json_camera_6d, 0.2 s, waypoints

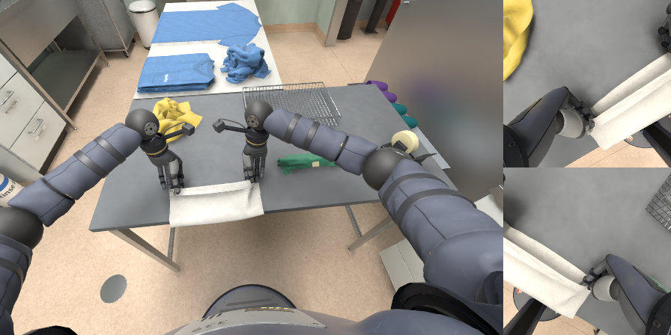R -7 44 664, 1 99 16, -12 -16 98, 0, tips 8 58 118, 21 49 125, 4 76 126, -13 73 122, -27 70 109. L -223 65 648, 14 97 18, 4 18 -98, 0, tips 14 -39 124, 22 -50 126, 2 -49 126, -13 -47 122, -28 -49 109. Base. Head -6 54. Camera 1440, 0 -58 -81
{"right": {"position": [-0.007, 0.044, 0.664], "rotation": [-0.993, 0.032, -0.118, -0.121, -0.162, 0.979], "gripper": 0.000, "thumb": [0.008, 0.058, 0.118], "index": [0.021, 0.049, 0.125], "middle": [0.004, 0.076, 0.126], "ring": [-0.013, 0.073, 0.122], "little": [-0.027, 0.070, 0.109]}, "left": {"position": [-0.223, 0.065, 0.648], "rotation": [0.989, -0.150, 0.016, 0.043, 0.180, -0.983], "gripper": 0.000, "thumb": [0.014, -0.039, 0.124], "index": [0.022, -0.050, 0.126], "middle": [0.002, -0.049, 0.126], "ring": [-0.013, -0.047, 0.122], "little": [-0.028, -0.049, 0.109]}, "base": [0.000, 0.000, 0.000], "head": [-0.102, 0.948]}

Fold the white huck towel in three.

{"right": {"position": [-0.007, 0.043, 0.669], "rotation": [-0.993, 0.034, -0.117, -0.121, -0.161, 0.980], "gripper": 0.000, "thumb": [0.019, 0.075, 0.108], "index": [0.019, 0.033, 0.117], "middle": [0.004, 0.069, 0.125], "ring": [-0.013, 0.073, 0.122], "little": [-0.028, 0.069, 0.109]}, "left": {"position": [-0.224, 0.064, 0.654], "rotation": [0.989, -0.149, 0.018, 0.045, 0.178, -0.983], "gripper": 0.000, "thumb": [0.019, -0.071, 0.108], "index": [0.019, -0.032, 0.116], "middle": [0.005, -0.038, 0.120], "ring": [-0.013, -0.047, 0.122], "little": [-0.027, -0.049, 0.109]}, "base": [0.000, 0.000, 0.000], "head": [-0.105, 0.947]}
